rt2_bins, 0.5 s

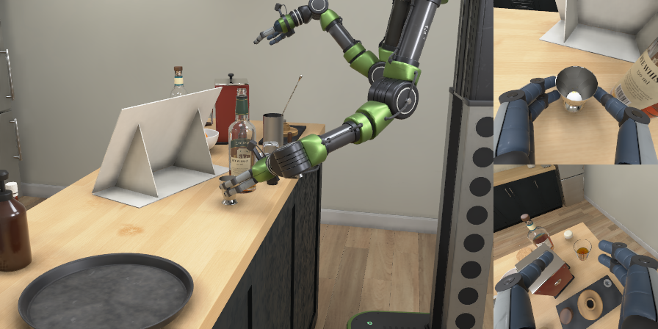R 570 -392 1289, 70 -47 -54, -56 -83 -1, 67, tips 0 -43 145, 12 42 146, -12 42 146. L 606 367 971, 83 -25 -50, -29 -96 0, 48, tips 0 33 145, 12 -34 147, -12 -30 146. Base. Camera 414 1875 1491, 10 -95 -29, -100 -10 -1

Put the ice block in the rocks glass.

0 128 128 128 128 128 128 118 128 128 128 128 128 128 128 128 128 128 128 128 128 128 128 118 128 135 128 128 122 128 128 121 128 128 128 128
